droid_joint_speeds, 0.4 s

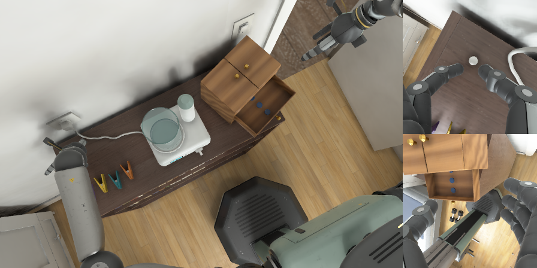R joints -28 133 31 102 -41 49 -133, 551 -251 1320, 11 49 -87, 29 -85 -44, 85, tips 0 -52 145, 23 50 147, 0 50 147, -23 50 147. L joints 106 58 -121 71 -59 -5 -140, 658 567 1098, 34 23 -91, 45 -89 -6, 18, tips 0 20 144, 23 -100 131, 0 -16 145, -23 -98 133. Torso joints 886. Camera 336 233 2208, 16 -8 -98, -46 -89 0

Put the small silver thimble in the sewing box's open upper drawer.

[0.00, 0.00, 0.00, -0.01, 0.00, 0.00, 0.00, 0.32, 0.000, 0.000, 0.000, 0.000, 0.000, 0.000, 0.000, 0.000, 0.000, 0.000, 0.000, 0.000, -0.16, -0.07, -0.01, -0.12, 0.14, 0.02, 0.00, 0.80, 0.000, 0.025, 0.010, 0.000, -0.007, -0.006, 0.000, -0.038, 0.016, 0.000, -0.007, -0.006, 0.000]
